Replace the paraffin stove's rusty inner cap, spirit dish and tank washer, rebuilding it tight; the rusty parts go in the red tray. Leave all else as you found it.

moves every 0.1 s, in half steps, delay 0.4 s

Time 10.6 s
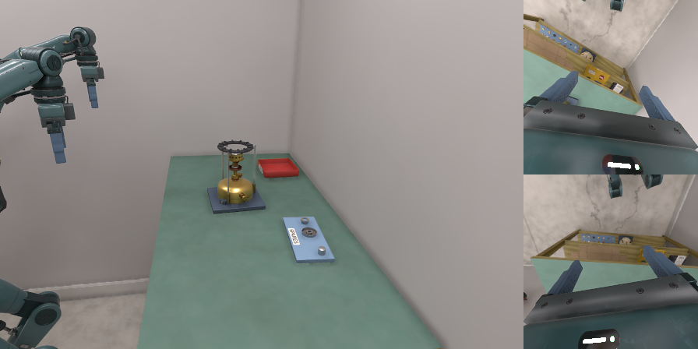C523 R374573449501600500453500588110e349547384 L352563548501600500453500588110e284539542

hold
R500496500 L500496500
R500488500e500486500 L500486500e500486500
R500474500e500472500 L500474500e500472500
R500462500e500462500 L500462500e500460500
R500452500e499458502 L500452500e502460499
R500448500e499456504 L500448500e505458497
R500454500e499456502 L500454500e502458499
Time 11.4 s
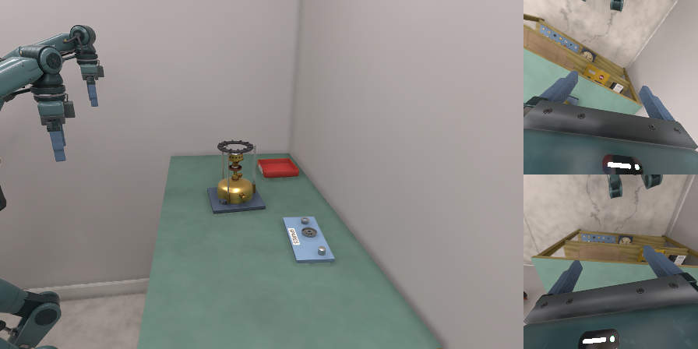C523 R374571449501600500453500588110e349546384 L352560548501600500453500588110e284538541

R500456500e500458500 L500456500e502458501
R500456500e500458500 L500458500e500458500
R500460500e500458500 L500460500e500458500
R500462500e500460500 L500462500e500458500
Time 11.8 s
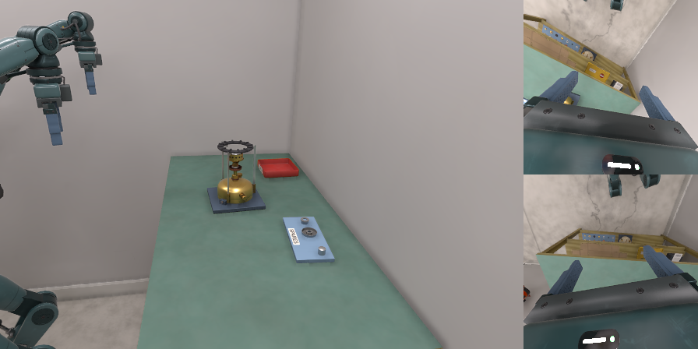C523 R374561449501600500453500588110e349537384 L352550548501600500453500588110e285529541

R500460500e500458500 L500460500e500458500
R500460500e500460500 L500460500e500458500
R500458500e500458500 L500458500e500458500
R500458500e500458500 L500458500e500458500
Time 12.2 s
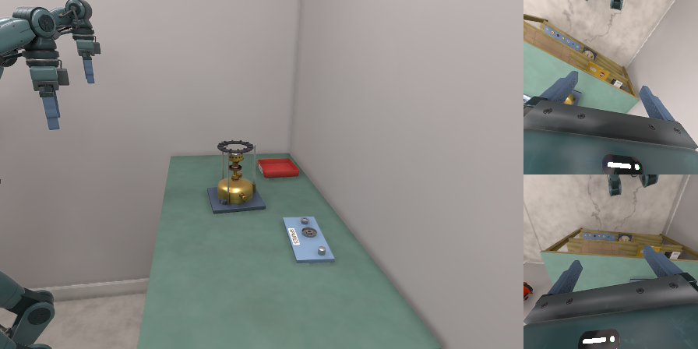C523 R374552449501600500453500588110e349528385 L352541548500600500453500588110e285520541

R500460500e500458500 L500460500e500458500
R500460500e500460500 L500460500e500460500
R500464500e501462498 L500464500e498460501
R500476500e502466494 L500476500e493460504
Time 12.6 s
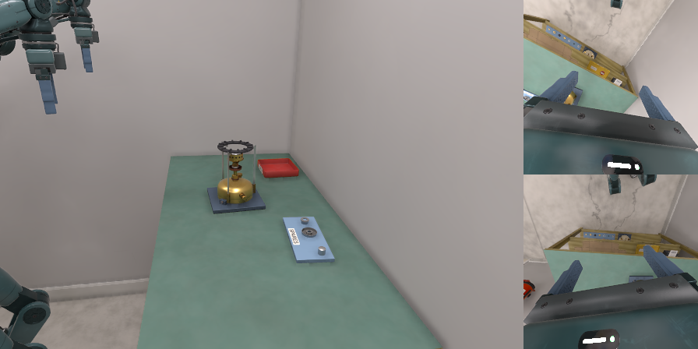C523 R374543449501600500453500588110e349519384 L352532548501600500453500588110e285511541

R500490500 L500488500e495476505
hold
hold
hold
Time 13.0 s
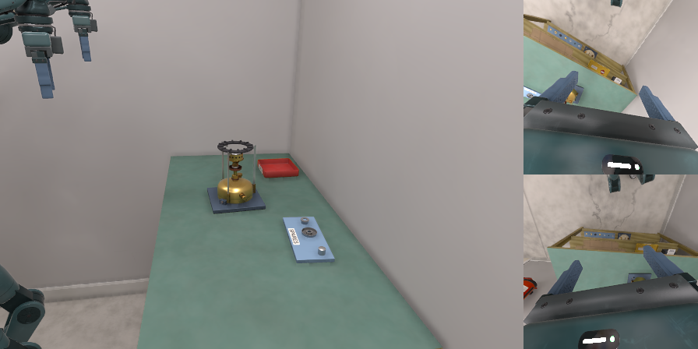C523 R374535449501600500453500588110e349510384 L352525548501600500453500588110e285503541

hold
hold
B501502497
B504505490
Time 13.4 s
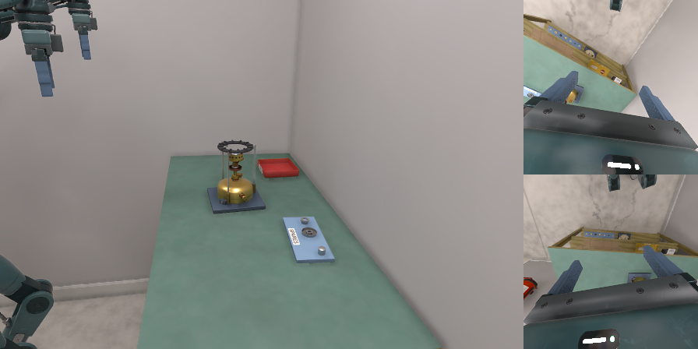C523 R374535449501600500453500588110e349508384 L352524548501600500453500588110e284500542

B508509482
B511514475
B514518468
B518521460
B521524454
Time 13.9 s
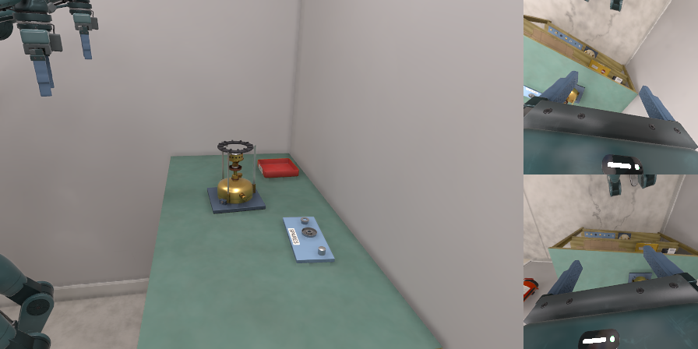C523 R374535449501600500455500589110e348508384 L354524548501600500455500589110e285500543

B523527448
B525529444
L500500500 B528532438
B530534435
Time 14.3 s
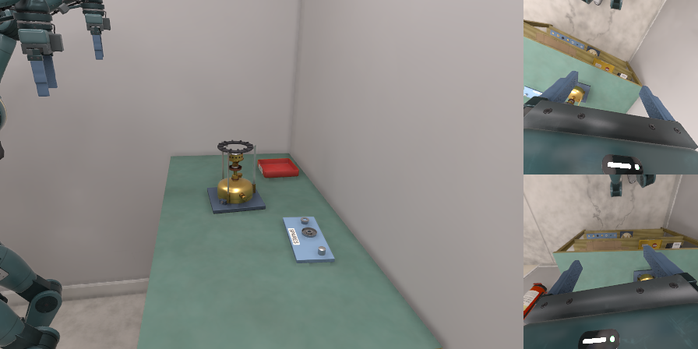C523 R375535448501600500464500593110e343508386 L365524549501600500464500593110e295500550

B531535431
B532536429
B533537428
B533537428
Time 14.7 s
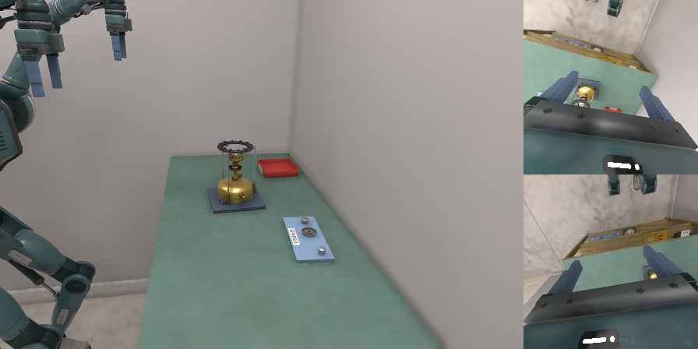C523 R376535447501600500481500598110e334508391 L383524548501600500481500598110e313500560

B533537428
B533536428
B532536430
B530534434
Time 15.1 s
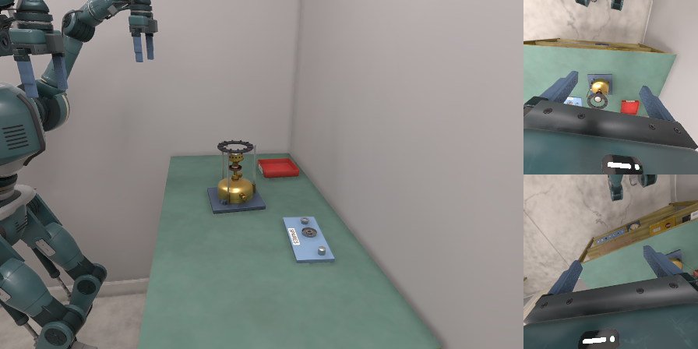C523 R377535446501600500502500600110e325508399 L405524542501600500501500600110e339500569

B528532438
B526530442
B524528447
B521525453
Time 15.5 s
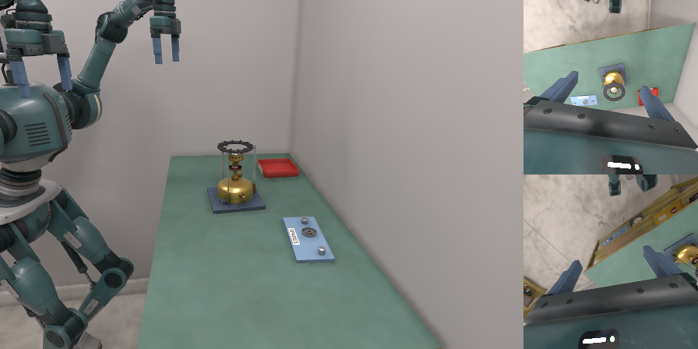C523 R378535443501600500522500597110e317508409 L426524532500600500522500597110e367500572

B518521459
B515518465
B512514472
B509511480
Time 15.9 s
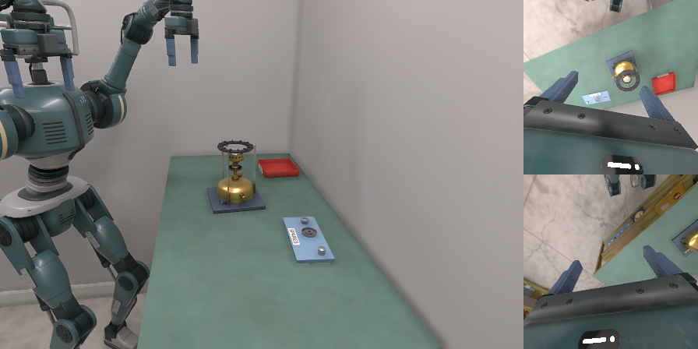C523 R378535442501600500538500592110e312508418 L440524521500600500538500592110e390500570

B505506488
hold
hold
hold
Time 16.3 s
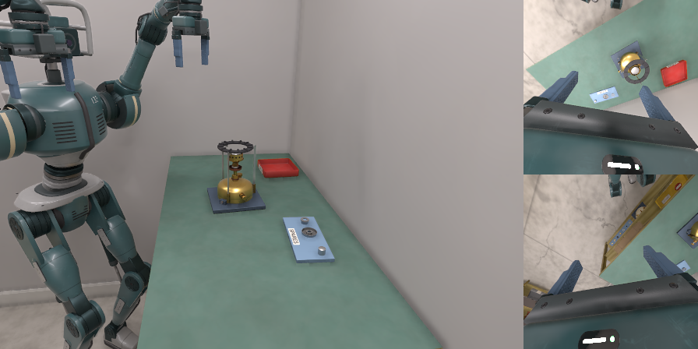C523 R378535441501600499547500588110e310508424 L448524514500600500547500588110e403500567

hold
hold
hold
hold
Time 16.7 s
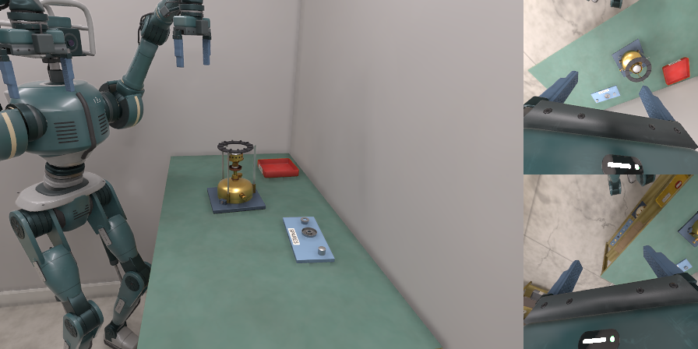C523 R378535440501600500548500588110e309508426 L448524512501600500548500588110e406500566

R518510509505502497500e513508489 L509520513e514506525
R540522520510504493493e526516480 L520542526500500500488e530514550
R567538535520506489500e539520480 L526556534e541522561
R586548549527510485491e551526475 L526556534500500500478e542528557
R595556560533514484500 L521546529e537528548
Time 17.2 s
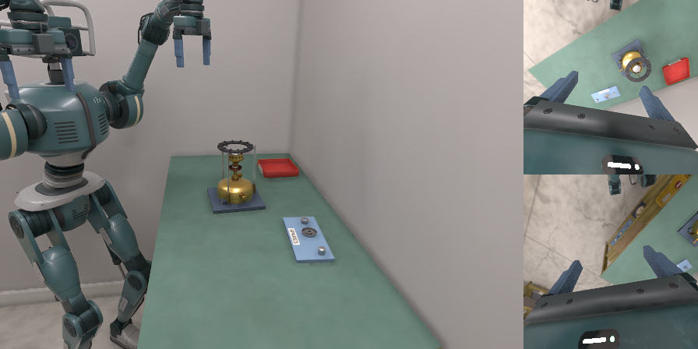C523 R378535441501600499548500588110e309508426 L448524513501600500548500588110e406500566

R598556565538516484494 L518538524500500500481e531526538
R598554571539520486500 L514534523e528526533
R597552575543522487493 L514536523500500500481e528528533
R597550577547526488500 L516534523
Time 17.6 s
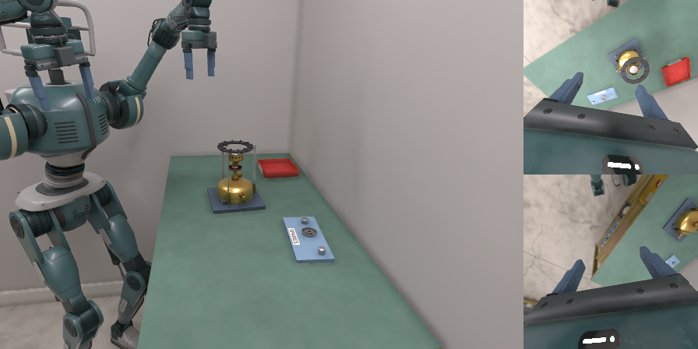C523 R390542448508599512552485584098e317512421 L453534519501600500548500588089e413504578

R595550576550530491493 L517534521500500500481
R595548576555534495500 L515536521
R595544574559540498492e555546490 L516540523502500501487
R595544570562544501500e554550492 L522550531
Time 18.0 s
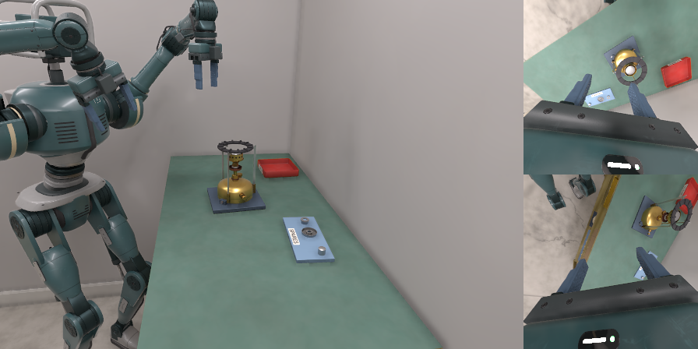C523 R411553462521590538559458568085e329517419 L456542524501600500548500588061e419510586

R593546561565548504492e554560492 L527560539
R590546550566552508500 L527558537
R585550536565554514493 L523548529
R577554522564556518500 L512526516
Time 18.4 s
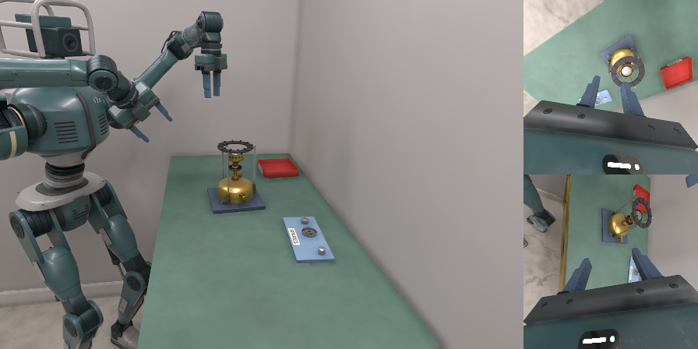C523 R431563479536569563570436531069e341526416 L460550529501600500548500588034e422513591

R570560511563556520493
R556566499559556521500 L499500502500500500500
R546570490554554521495
R535572485548550522500
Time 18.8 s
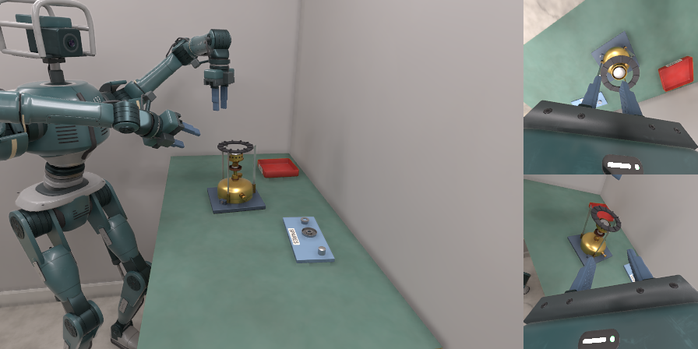C523 R450573490557540572575440474054e353539415 L465561536500600500548500588034e425519598

R526568482540544520500
R514554485529532514500
R507536490518522511500
R504518495509512507500
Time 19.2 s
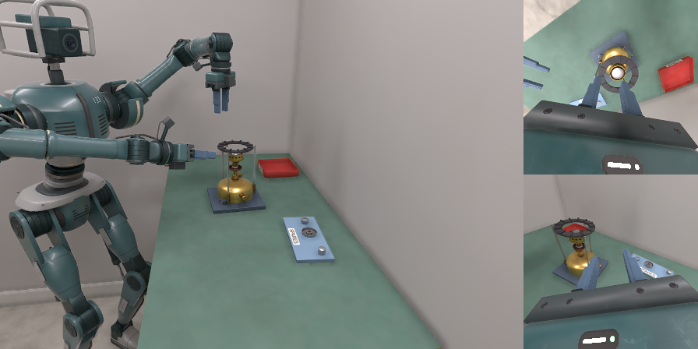C523 R462586490578522558562473426042e360557415 L465563537500600500548500588034e425520599

R500506500502504501497
R500500500
hold
hold
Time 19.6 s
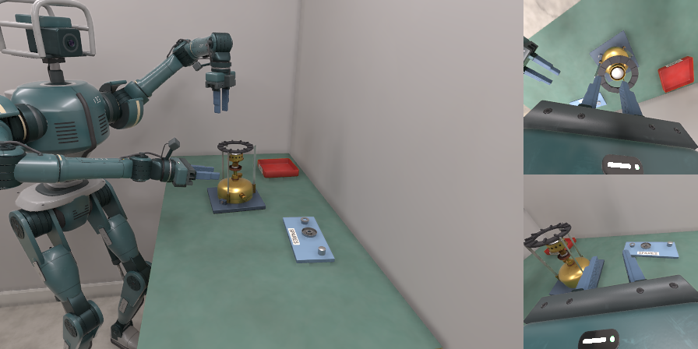C523 R466597487588521542543499410042e362569416 L465563537500600500548500588034e425520599

hold
L510514494500494500500e515516498
L522530489500484500500e525526492
L532546484500460500500
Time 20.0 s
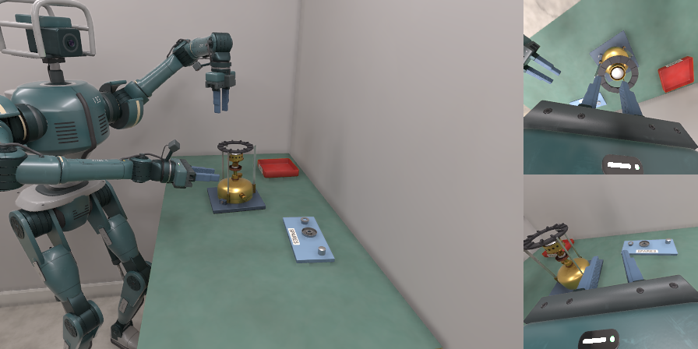C523 R467598487589521540541500409039e362570416 L465563537500600500548500588034e425520599

L536552481500434500500
L539556480500414500500e523524475
L541558480498406499500e526528474
L541558480499412498500e525532476
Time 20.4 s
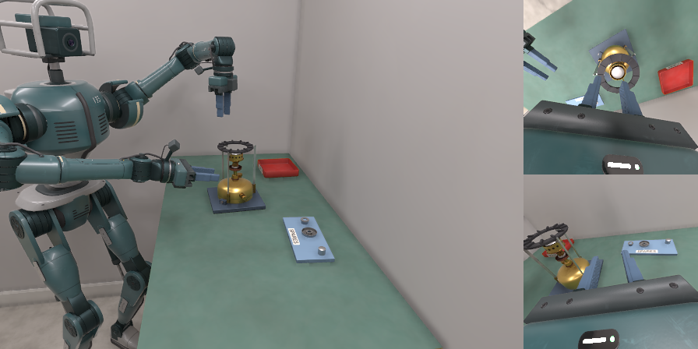C523 R467598487589521540541500409039e362570416 L468567535500600500541500591034e428522598

L538554482501424498500
L532544484500450500500
L526534489500474500500
L514520494
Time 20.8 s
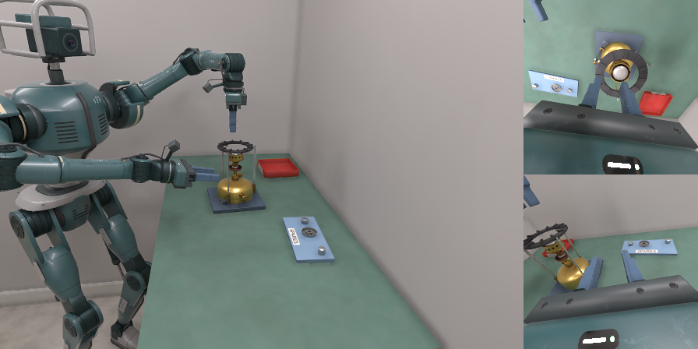C523 R467598487589521540541500409039e362570416 L477579531500600500480500598034e432527593

hold
hold
L500498500
L500502500
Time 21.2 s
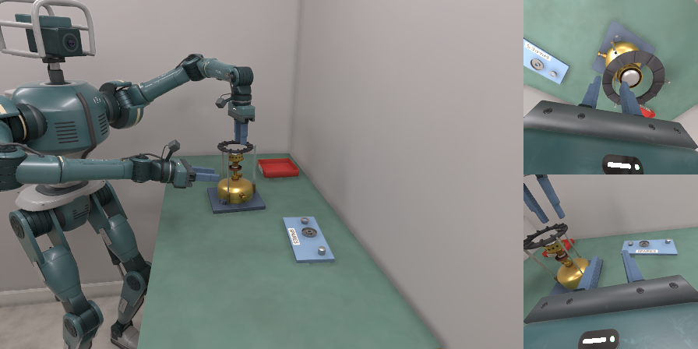C523 R467598487589521540541500409039e362570416 L483588528500600501450499587034e436532587

L504514499
L507526498
L504530499e509522505
L502528501e510524509
L499518502
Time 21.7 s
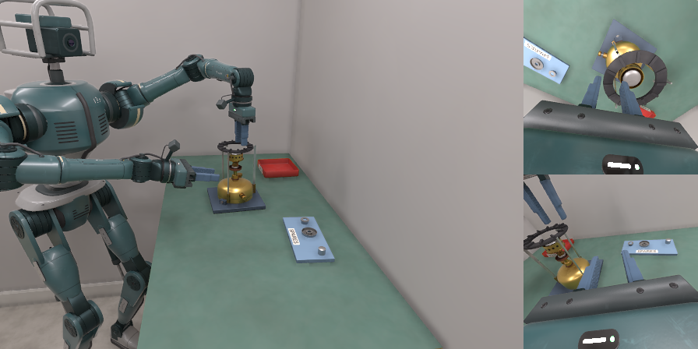C523 R467598487589521540541500409039e362570416 L483588528500600500450500587034e436532587

L500506500500500500466
hold
hold
hold
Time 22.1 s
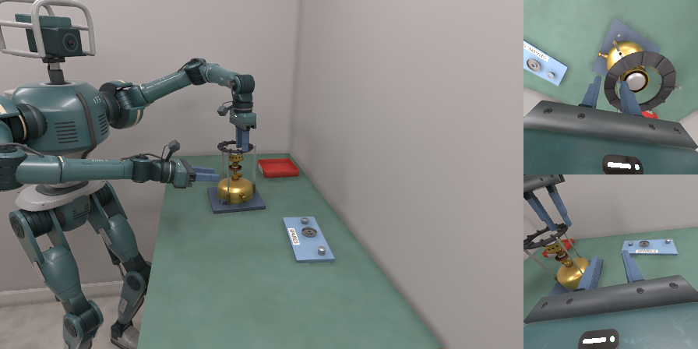C523 R467598487589521540541500409039e362570416 L484594528500600500450500587034e438536587

hold
hold
hold
hold
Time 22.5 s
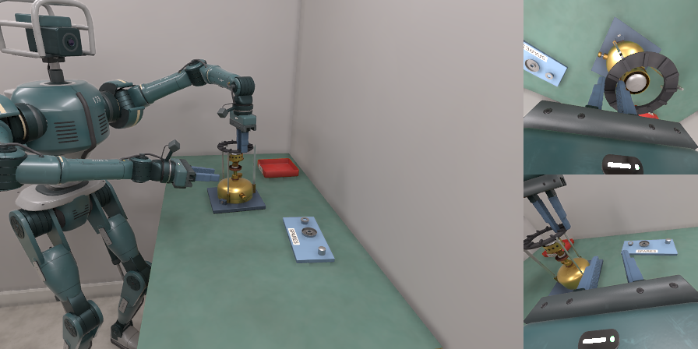C523 R467598487589521540541500409039e362570416 L484594528500600500450500587021e439537587

L500484500
L498466501
L489446511
L476438527
L456448554
L439468578
L426492594e459508609
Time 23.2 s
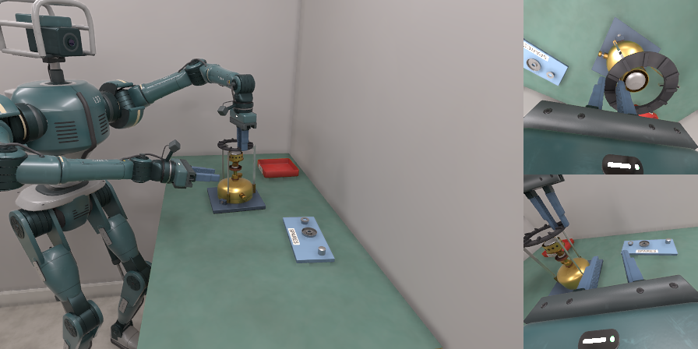C523 R467598487589521540541500409039e362570416 L484592528500600500450500587021e438536588

L421512596e456526612
L422536592e458546607
R500500500 L431558584e458560596
L441584571e468580578
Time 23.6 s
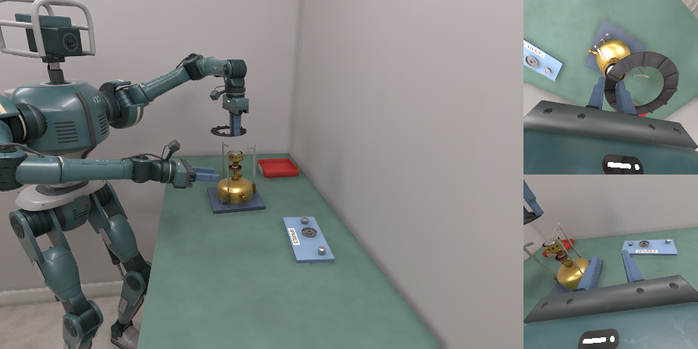C523 R467598486589521540541500409039e362570416 L476582539501600500450501587021e433533601

L453600557
L465614544
L474618532
L480622521e485552523
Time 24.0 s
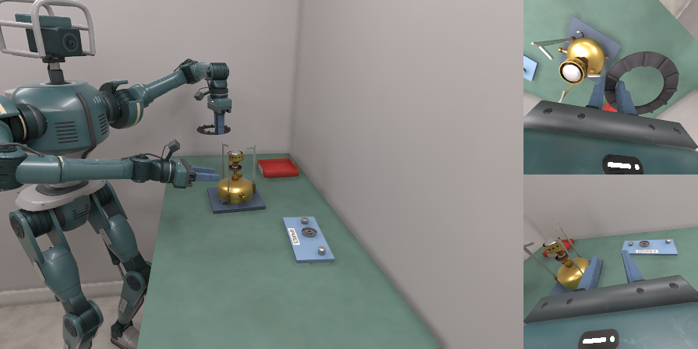C523 R467598487589521540541500409039e362570416 L460589558501600499450501587021e424542624

L486622515e494544513
L491604510
L495588505
L498568501
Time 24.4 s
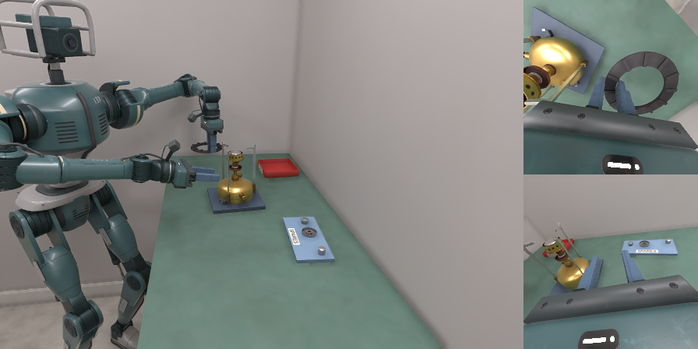C523 R467598487589521540541500409039e362570416 L452612567501600500450501587021e418558634

L500552500
L500534500
L498518499
L500506500
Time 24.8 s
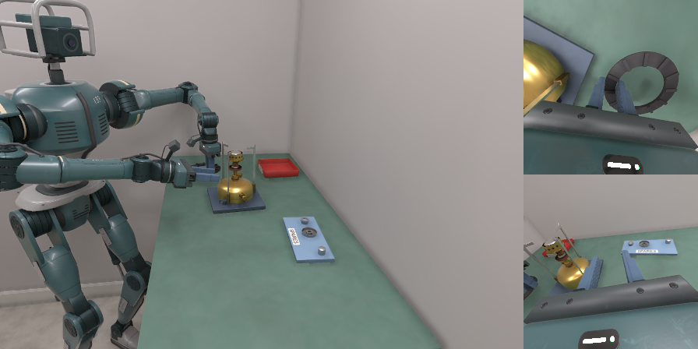C523 R467598487589521540541500409039e362570416 L450636570500600500450500587021e417565636

hold
hold
hold
L500500500
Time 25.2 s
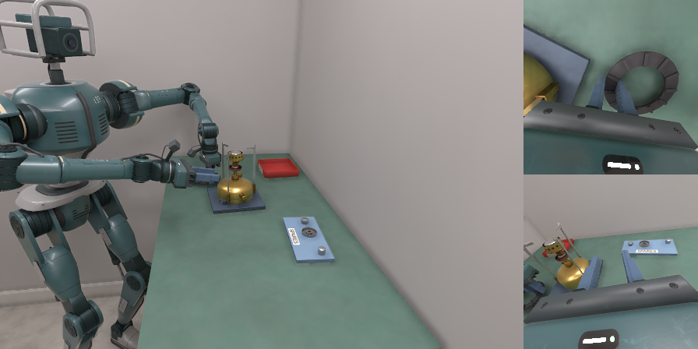C523 R467598487589521540541500409039e362570416 L450644570500600500450500587021e419565634

L500504500
L498508501
L498510499
L498510499
L500508500
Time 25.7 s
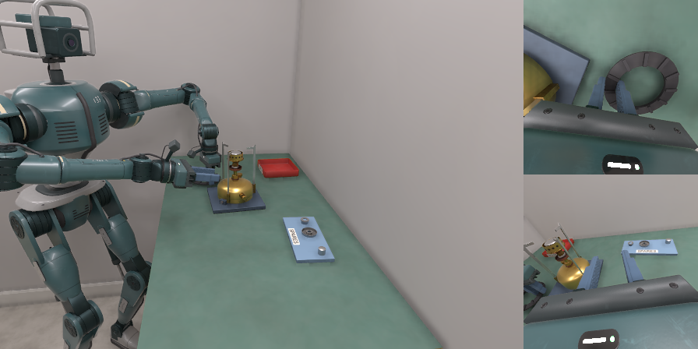C523 R467598487589521540541500409039e362570416 L450645570500600500450500587021e419565634

hold
hold
L500498500
hold
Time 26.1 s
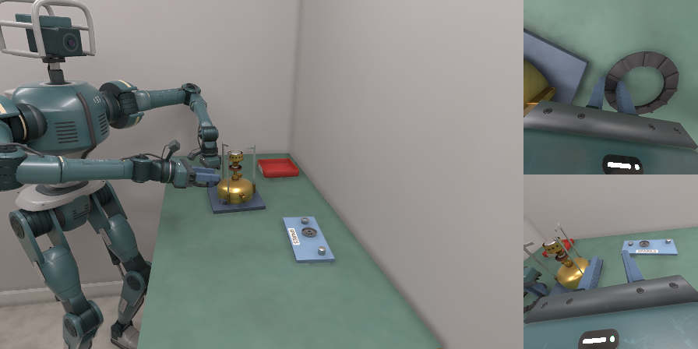C523 R467598487589521540541500409039e362570416 L450647570500600500450500587021e420566633

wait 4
L499500502500500500513
hold
hold
hold
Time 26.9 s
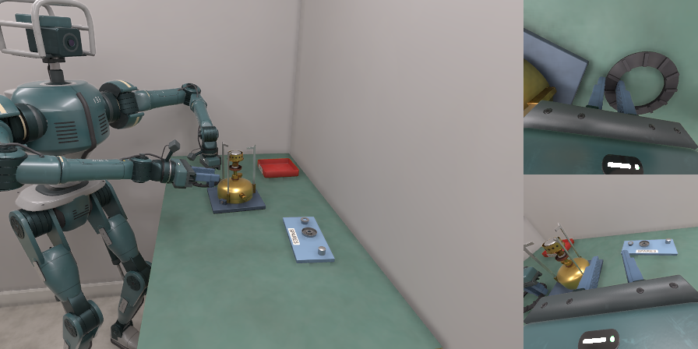C523 R467598487589521540541500409039e362570416 L450647570500600500450500587021e420566633

L500492500
L498472499
L500444500
L504418499500502500500
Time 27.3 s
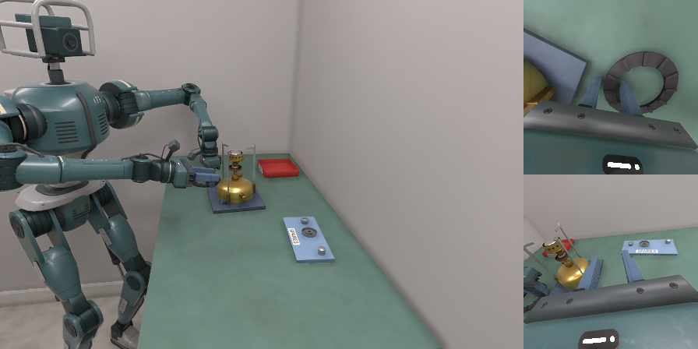C523 R467598487589521540541500409039e362570416 L450647570500600500450500587034e420566633

L509400498500504500505
L513386497500508500500
L522382496502510501510
L537380496502512501500
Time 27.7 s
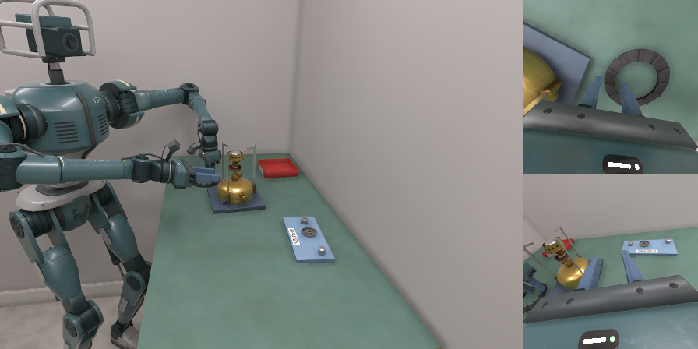C523 R467598487589521540541500409039e362570416 L450639570500600500450500587034e418565635

L553392490500514500508
L572410487500516500500
L589430479502514501507
L598450467502514501500
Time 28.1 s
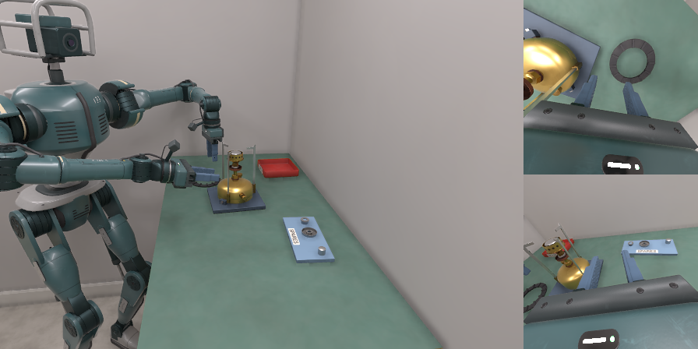C523 R467598487589521540541500409039e362570416 L453615569501600500456500590047e417563636

L590466453500514500500
L563478437500510500500
L530490423501508498500e533472433
L499500408501506498500
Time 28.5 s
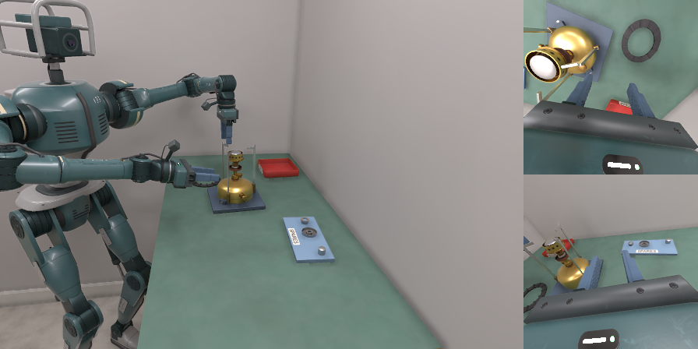C523 R467598487589521540541500409039e362570416 L469597566500600500465500594063e425555627

L484510410501504498503
L483522435
L489522464
L496512486498500499500
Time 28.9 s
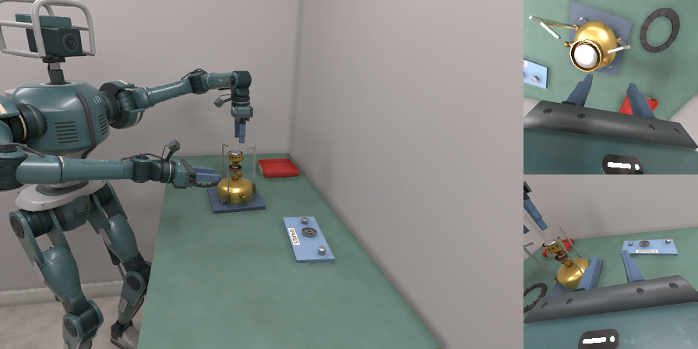C523 R467598487589521540541500409039e362570416 L480593552500600501473499596063e434549612

hold
hold
hold
hold
